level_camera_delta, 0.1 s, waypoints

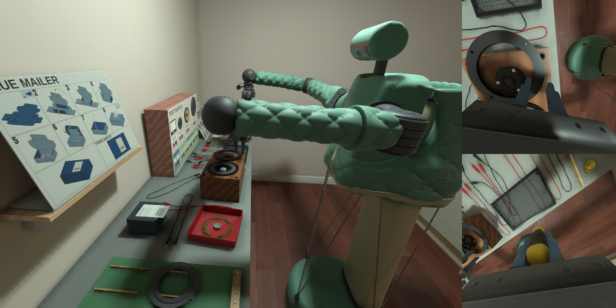R 116 305 1482, 0 100 -1, 46 1 89, 29. L 50 471 1124, 0 100 2, 88 1 -47, 30. Base. Camera 1443, 0 40 92, 100 -1 0

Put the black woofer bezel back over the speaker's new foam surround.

R500500501500500500490 L500516499500501500500 B500500500
